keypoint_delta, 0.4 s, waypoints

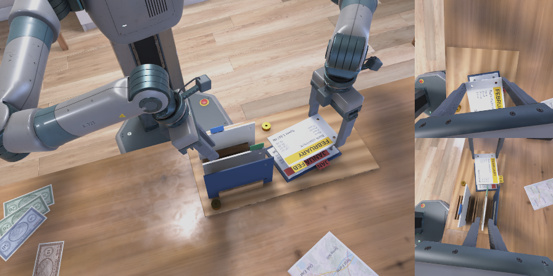R -69 702 470, 33 94 9, 24 1 -97, 24. L 233 788 578, 0 100 0, 44 0 -90, 104. Base. Camera 868, -9 81 58, 99 11 0

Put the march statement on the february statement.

R499511501500500498500500498 L500510501496499508505499490 B500500500
